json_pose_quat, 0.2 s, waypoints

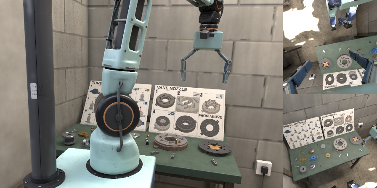R 349 -256 359, 0 0 -100, 0 100 0, 138. Base. Camera -514 -141 452, 98 14 -17, 14 -99 4
{"arm": {"position": [0.349, -0.256, 0.359], "rotation": [0.001, 0.000, 1.000, 0.000], "gripper": 0.138}, "base": [0.000, 0.000, 0.000]}

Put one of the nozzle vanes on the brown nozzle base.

{"arm": {"position": [0.349, -0.255, 0.359], "rotation": [0.000, 0.000, 1.000, 0.000]}, "base": [0.023, 0.031, 0.000]}
